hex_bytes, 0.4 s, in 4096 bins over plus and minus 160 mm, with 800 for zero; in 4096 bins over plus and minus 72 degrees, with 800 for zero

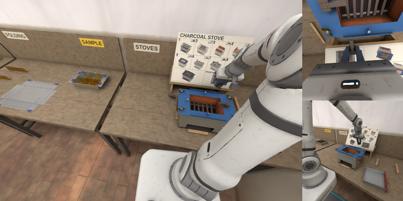R 381 446 472, 7 94 34, -98 0 19, 19. Base. Camera 674, 0 78 62, 100 0 0

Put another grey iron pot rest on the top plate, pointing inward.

9029E4868800800800FFF800800800
